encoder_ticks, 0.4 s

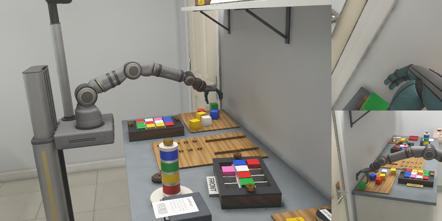R joints -11 61 -6 49 22 18 -2, 751 128 985, 24 23 -94, 97 -4 24, 62, tips 12 2 105, 18 76 105, 3 76 105. Torso joints 594. Base. Camera 236 -1700 1493, 12 95 -28, 99 -15 -7
1925,2747,1976,2608,2294,2250,2028,62,12,2,105,18,76,105,3,76,105,594,0,0,2048

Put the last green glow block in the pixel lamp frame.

1931,2747,1984,2616,2295,2243,2020,61,12,3,105,18,75,105,3,75,105,594,0,0,2048
